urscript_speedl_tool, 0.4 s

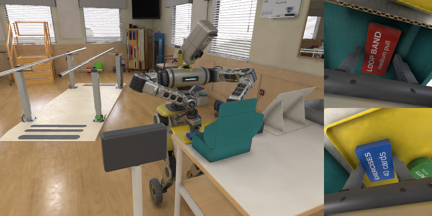R 195 581 1114, 20 98 6, -31 0 95, 58. L 354 573 1017, 1 100 -2, 91 0 41, 69. Base. Camera 1399, 0 35 94, 100 -1 0

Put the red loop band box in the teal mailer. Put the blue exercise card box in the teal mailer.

speedl(in_tool([-0.005, 0.000, -0.024, 0.00, 0.00, 0.01]), a=5) # right
rq_move(133) # right
speedl(in_tool([0.002, 0.001, -0.031, 0.00, 0.00, 0.00]), a=5) # left
rq_move(96) # left
set_base([0.000, 0.000, 0.000])
